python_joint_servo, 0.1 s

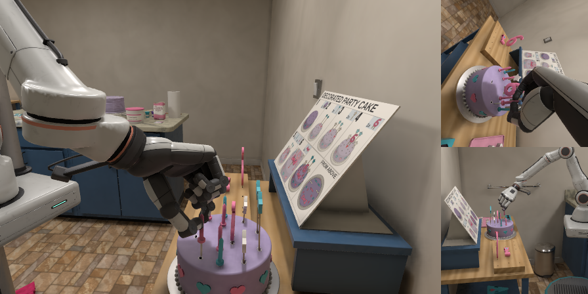R joints 14 19 109 -96 -60 42, 671 25 1037, 52 4 -85, 8 99 10, 0, tips 24 52 154, 26 78 157, 9 62 100, -14 58 89, -30 56 81. Torso joints 571. Camera 827 -350 1306, -32 91 -28, 94 33 2
arm.servo_j([0.244, 0.330, 1.911, -1.682, -1.052, 0.742])
arm.gripper.move(0.000)
arm.move_thumb(0.024, 0.052, 0.154)
arm.move_index(0.026, 0.078, 0.157)
arm.move_middle(0.009, 0.062, 0.100)
arm.move_ring(-0.014, 0.058, 0.089)
arm.move_little(-0.030, 0.056, 0.081)
torso.move(0.571)

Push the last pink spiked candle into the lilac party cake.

arm.servo_j([0.251, 0.331, 1.928, -1.662, -1.068, 0.729])
arm.move_thumb(0.024, 0.054, 0.154)
arm.move_index(0.026, 0.077, 0.156)
arm.move_middle(0.009, 0.061, 0.100)
arm.move_ring(-0.014, 0.058, 0.088)
